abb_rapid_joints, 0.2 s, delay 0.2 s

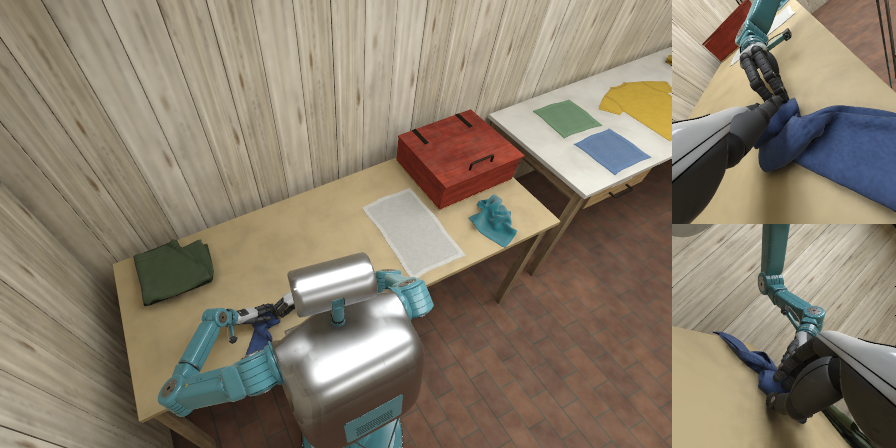R joints 44 14 -69 66 135 -46 -104, 393 112 824, -9 70 -71, -9 71 70, 16, tips 15 32 124, 21 62 126, 4 62 125. L joints 34 56 -50 105 80 -54 -38, 400 222 808, -7 1 -100, -35 94 3, 30, tips 56 -104 74, 27 -144 96, 4 -154 102. Torso joints 319. Base. Camera -370 174 2299, 57 -24 -78, -43 -90 -4
T_ROB_R: MoveAbsJ [44.0,13.6,-69.3,66.5,134.8,-46.2,-104.1], vmax, fine, tool0;
T_ROB_R: g_MoveTo 15.6;
T_ROB_R: Set_thumb [15.3,31.5,124.0];
T_ROB_R: Set_index [21.2,62.3,125.7];
T_ROB_R: Set_middle [4.2,61.9,125.4];
T_ROB_L: MoveAbsJ [34.0,56.0,-50.3,104.8,80.1,-54.4,-38.2], vmax, fine, tool0;
T_ROB_L: g_MoveTo 29.8;
T_ROB_L: Set_thumb [55.7,-103.9,74.4];
T_ROB_L: Set_index [26.8,-143.8,96.4];
T_ROB_L: Set_middle [4.4,-153.7,101.7];
Set_torso [318.7];
Set_base [0.0,0.0,0.0];

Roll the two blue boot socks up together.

T_ROB_R: MoveAbsJ [44.0,13.4,-69.3,66.6,134.6,-45.9,-103.8], vmax, fine, tool0;
T_ROB_R: g_MoveTo 17.4;
T_ROB_R: Set_thumb [15.0,30.5,124.5];
T_ROB_R: Set_index [21.2,63.9,125.7];
T_ROB_R: Set_middle [4.3,63.5,125.3];
T_ROB_L: MoveAbsJ [34.1,56.2,-50.2,105.0,80.3,-54.6,-38.1], vmax, fine, tool0;
T_ROB_L: g_MoveTo 30.2;
T_ROB_L: Set_thumb [54.7,-103.9,74.4];
T_ROB_L: Set_middle [4.5,-152.8,102.5];
